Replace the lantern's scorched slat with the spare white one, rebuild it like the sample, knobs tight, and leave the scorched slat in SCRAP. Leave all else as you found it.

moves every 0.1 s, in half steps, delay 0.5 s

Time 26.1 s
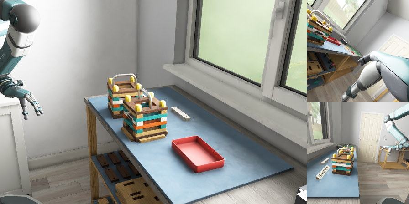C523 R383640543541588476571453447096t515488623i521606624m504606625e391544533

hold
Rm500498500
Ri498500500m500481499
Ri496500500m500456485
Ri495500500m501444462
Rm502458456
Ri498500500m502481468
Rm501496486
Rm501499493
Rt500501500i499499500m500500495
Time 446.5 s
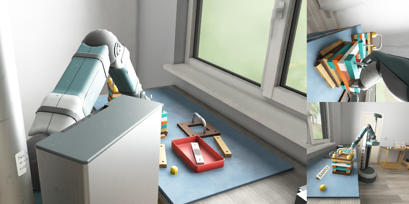C523 R499648567558576530457497590019t515523624i516570625m506544567e467550461

R500416500t500496500i500504500m500500502
R505426502498506508500
R509448504498514517500
R511472508496518523500
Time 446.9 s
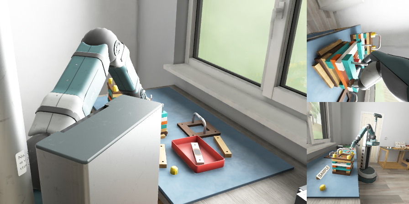C523 R499645567558576530457497590019t515523624i516571625m506543572e467549460

R512490509497520524500
R514498508497522524500
R515500507496524525500
R515502506496524525500
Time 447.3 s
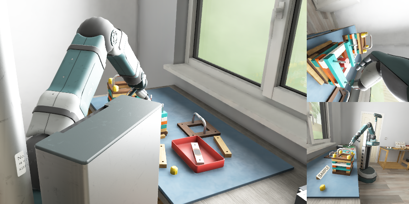C523 R500630567555579528460496592024t515520624i516574625m506543574e466542455

R513502507497524524500
R514502508497524524500
R514502508496524523500
R514502508498524522500
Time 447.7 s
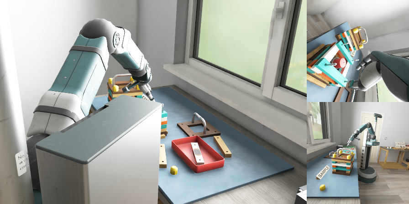C523 R502628569544588518476493597025t515519624i516575625m506543574e467543456

R515502506498526522500
R515502506496526523500
R515502506496526523500
R515502506497526520500
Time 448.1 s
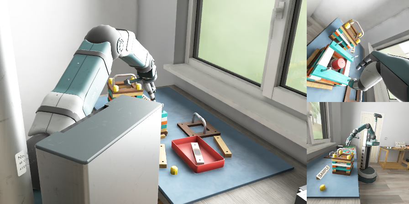C523 R504629570529595508495493600025t515519624i516575625m506543574e470547458

R513500507499524519500
R508502502498516513500
hold
R500500500500500500500
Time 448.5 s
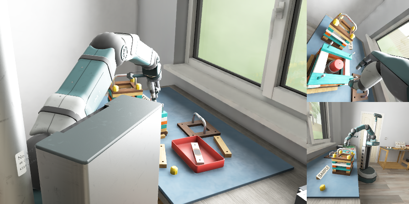C523 R507629571513599502516496599025t515519624i516575625m506543574e472552460

R500498500
hold
B504500496
B510500490
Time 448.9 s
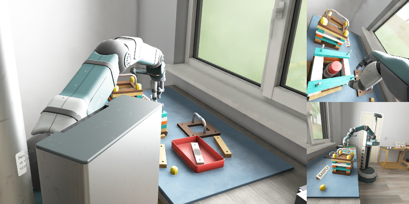C523 R508630572502600499530501595025t515519624i516575625m506543574e474557462

B517500482
B524499475
R502500499 B531499468
B537499463
B543498458
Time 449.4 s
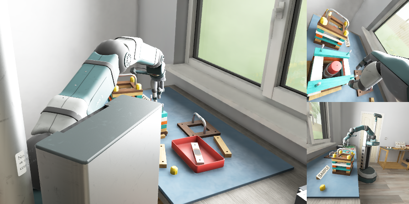C523 R509630572502600499530500595025t515519624i516575625m506543574e474557463

B548498450
B553497446
R501500502 B558497441
B562496438
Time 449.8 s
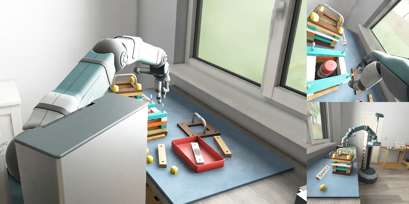C523 R514630573502600499537500593025t515519624i516575625m506543574e471557466

R500500500 B566496434
R502500499 B569496431
B571495429
B571495427
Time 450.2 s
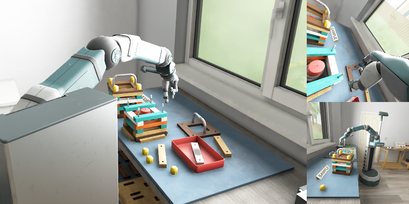C523 R523630574502600499550500587025t515519624i516575625m506543574e466557474

B572495428
B572495428
B572495428
B570495429
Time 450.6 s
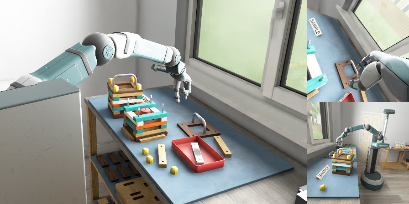C523 R537629573502600498566500575025t515519624i516575625m506543574e460557487

B568495432
B565495434
B562496439
B558496443
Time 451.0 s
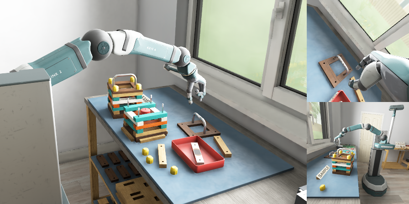C523 R551630569501600498581500558025t515519624i516575625m506543574e458557502

B554497447
B548497452
R500500500 B543497458
B537498464
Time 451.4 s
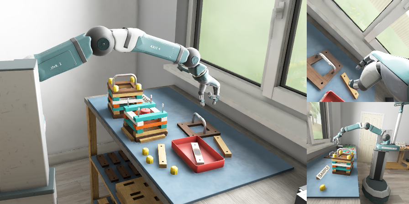C523 R564630562501600498592500540025t515519624i516575625m506543574e458557517

R500500500 B530498472
R498500501 B523499479
B517499486
R499498503 B510499492
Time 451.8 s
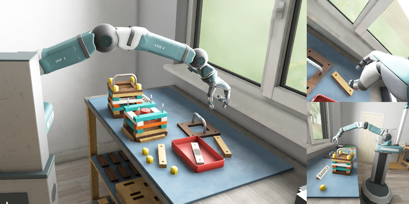C523 R572630556500600497597500524025t515519624i516575625m506543574e461557528

hold
R499500498
hold
R500500500
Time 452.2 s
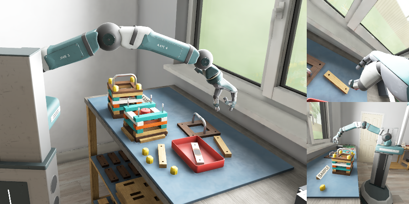C523 R577630550500600497599500514025t515519624i516575625m506543574e463557534

hold
hold
hold
hold
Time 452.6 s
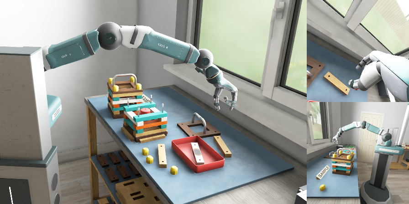C523 R577630552500600498599500513025t515519624i516575625m506543574e463557536

hold
R502522499 B500500500
R502548499
R505576497
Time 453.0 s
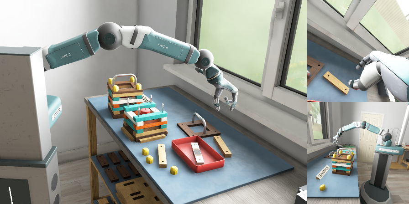C523 R577630551500600498599500513025t515519624i516575625m506543574e463557536

R505594497
R505602497499498498500
R505598497
R505580497
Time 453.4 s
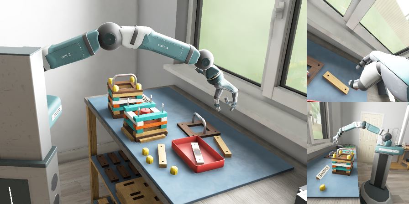C523 R577631550500600498599500513025t515519624i516575625m506543574e464558536

R504556498
R502528499500498500500
R500508500
R498500501500500500500
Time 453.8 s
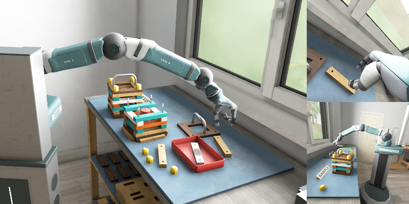C523 R579650550500600497599500513025t515519624i516575625m506543574e467568536

hold
R500502500
R500518500
R499534498
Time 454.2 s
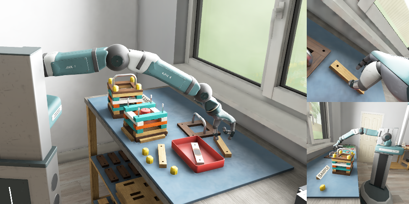C523 R579663550500600497599500514025t515519624i516575625m506543574e470577536

R499540498
R502536499
R500522500
hold
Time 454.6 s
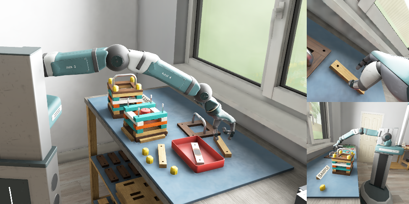C523 R579663550500600497599500514025t515519624i516575625m506543574e470577536

R500498500
Rt500505500i500495500
hold
Rt500505500
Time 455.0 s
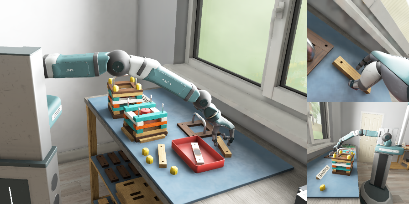C523 R579671549500600496599500514025t515519624i516575625m506543574e470583536

Rt500504500i500495500
Rt500504500i500495500
Ri500495500
Rt500504500i500495500
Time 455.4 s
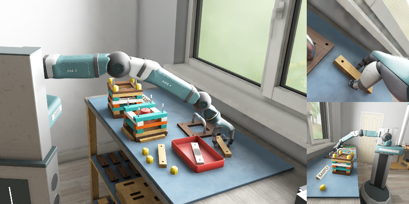C523 R579672549500600496599500514024t515520624i516574625m506543574e471583536

Rt500504499i500495499m500500499
Rt500510498i501490497m500500497
Rt501515496i502485495
Rm500500497
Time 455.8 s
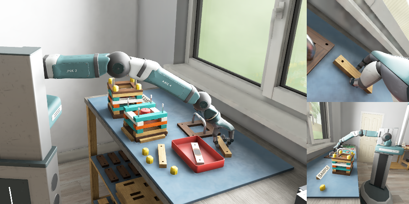C523 R579672549500600496599500514015t515525624i516567626m506543574e471583536

Rt501517495i502485495m500500497
Rm500500497
Rm500500497
hold
Rm500500497
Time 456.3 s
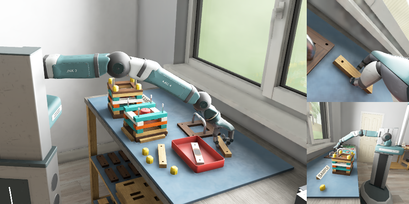C523 R579672549500600496599500514012t515527624i516564625m507543571e471583536

hold
Rm500500497
hold
R500496500
R500476500m500501498
R498452501
R494424506
R486408512500498500500
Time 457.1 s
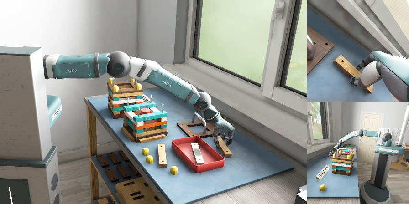C523 R579672549500600496599500514012t515528624i515565625m507543566e471583536

R463416532500494500500
R439436552500492500500
R424452562500490500500
R418462563499488503500
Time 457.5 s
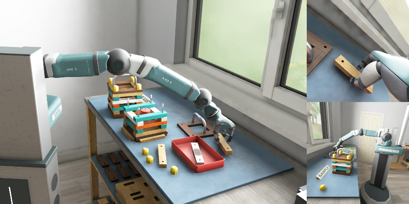C523 R579667550501600497599500514012t515528624i515565625m507544563e470579536

R413466561499488503500
R410466561501488502500
R409464559500488500500
R407464555499486503500
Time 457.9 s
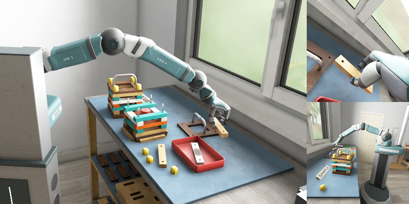C523 R572650556501600497598499517012t515528624i515565625m507544563e464560539

R407464551499486503500
R405464547501488502500
R401464545501488502500
R402464542499486503500
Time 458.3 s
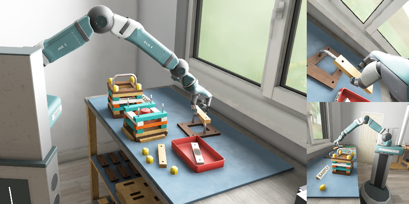C523 R553642569502600497597499526012t515528624i515565625m507544563e453542543

R404464537499486503500
R410470531501488502500
R436496521501492502500
R468522513
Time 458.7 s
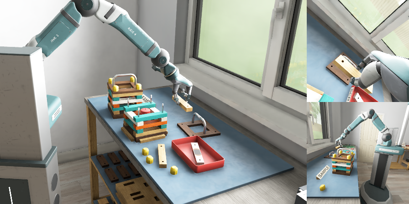C523 R533634579502600497594499535012t515528624i515565625m507544563e439529545

R490524508
hold
hold
hold
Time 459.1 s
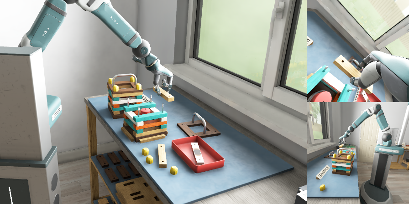C523 R513627586502600497590499544012t515528624i515565625m507544563e425519545

hold
hold
R500508500
R498516501502500499500
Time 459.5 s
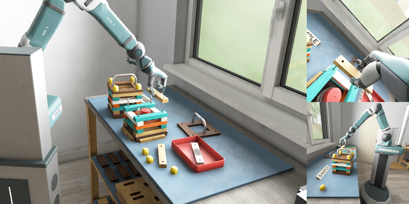C523 R509630588501600497589500545012t515528624i515565625m507544563e424518546

R498518501
R500514500
hold
hold
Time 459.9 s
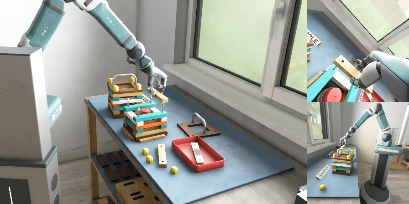C523 R509630588501600497589500545012t515528624i515565625m507544563e424518546

hold
R500500500
R500504500
R500508500500500500500
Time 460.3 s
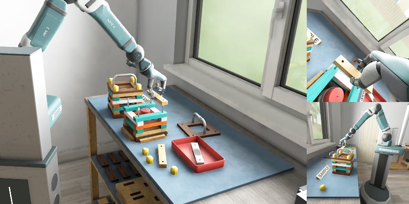C523 R508633588502600497589500545012t515528624i515565625m507544563e426520546

R500508500
R500508500
R500508500
R500508500
R500506500
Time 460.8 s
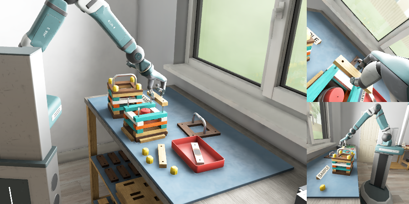C523 R509634588502600497589500545012t515528624i515565625m507544563e426520547

R503504501
R501502502
hold
R498502501
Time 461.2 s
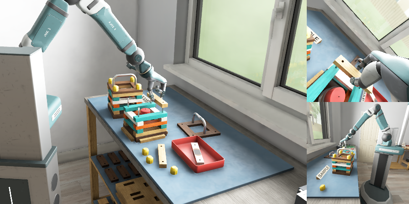C523 R509636588502600497589500545012t515528624i515565625m507544563e427521547

hold
R497502499
R498502496
R501502497
R504502500
hold
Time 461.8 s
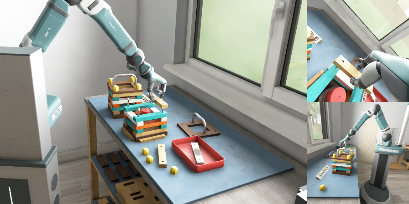C523 R509637588502600498589500545012t515527624i515565625m507544563e428521547

R501502502
R501506502
R500510500
R500510500
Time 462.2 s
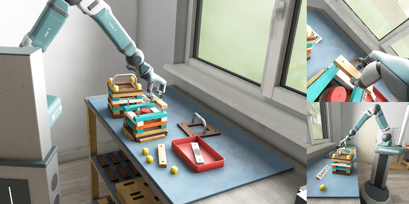C523 R508637588502600497589500545012t515528624i515565625m507544563e428521547

R498510501
R498510501
R500510500
R500510500
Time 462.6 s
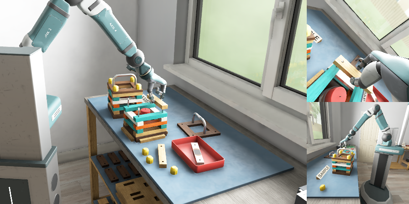C523 R509638588502600497589500545012t515527624i515565625m507544563e429522548

R500510500
R500512500
R500510500
hold
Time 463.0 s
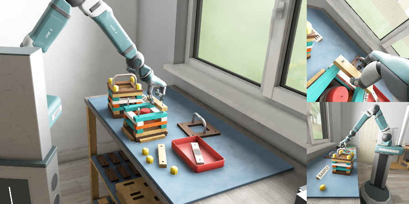C523 R508640588502600497589500545012t515527624i515565625m507544563e430522548

R500502500
hold
hold
Rt501512497i502488497
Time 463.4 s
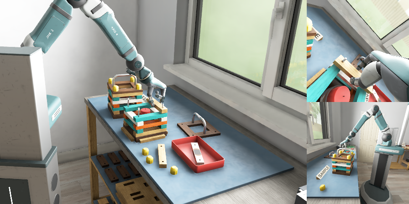C523 R508643588502600497589500545012t515527624i515565625m507544563e431523549

Rt500504499i500496499
Rt500499500i500501500
Rt500497500i500503500
Rt500495500i500505500
Rt500494500i500507500m500499505
Rt500496500i500505500m500499506
Rm500500506
Rm500500506
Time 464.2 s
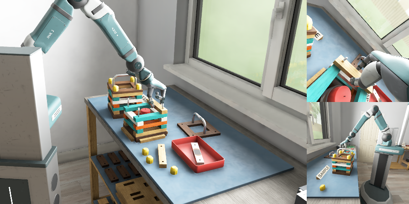C523 R509644588502600497589500545014t515526624i515566625m507544563e432524549

Rm499500505
R500496500m499500504
R500476500
R500452500m500500501
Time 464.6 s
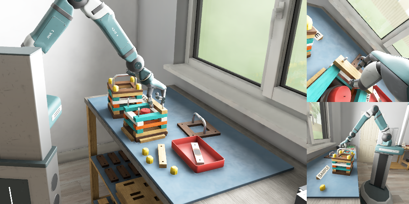C523 R509644588502600497589500545022t515521624i515573625m507543567e432524549

R500424500
R501412493t501498500i500502500
R509446463500508500500
R520494432500514500500i500501500
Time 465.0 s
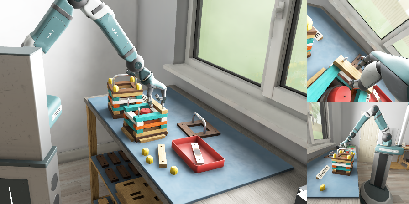C523 R509643588502600497589500545023t515520624i515573625m506543573e431524549

R525532413498518501500
R524548407498518501500
R520554403499520498500
R514556401499520498500
